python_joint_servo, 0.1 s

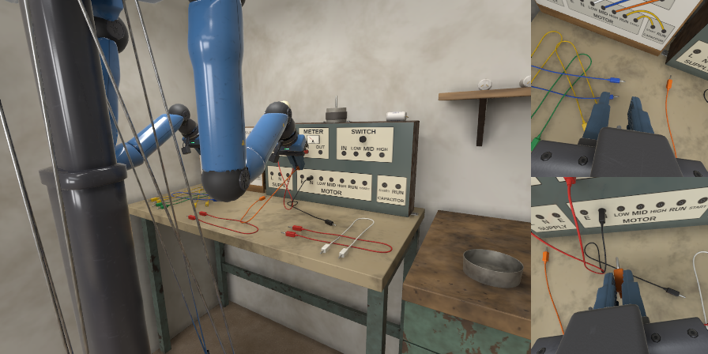R joints -11 -9 128 -3 -79 4, 491 -142 192, 64 8 -77, 12 -99 -1, 12. L joints 1 -18 138 -7 -79 9, 443 250 212, 66 13 -74, 20 -98 0, 26. Torso joints 742. Base. Camera -366 -645 373, 78 59 -22, 59 -80 -5
right.servo_j([-0.201, -0.159, 2.235, -0.046, -1.381, 0.072])
right.gripper.move(0.012)
left.servo_j([0.019, -0.311, 2.414, -0.124, -1.378, 0.155])
left.gripper.move(0.026)
torso.move(0.742)
base.move(0.000, 0.000, 0.000)

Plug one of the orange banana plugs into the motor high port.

right.servo_j([-0.057, -0.245, 2.238, 0.016, -1.262, -0.015])
right.gripper.move(0.000)
left.servo_j([0.020, -0.311, 2.414, -0.124, -1.378, 0.155])
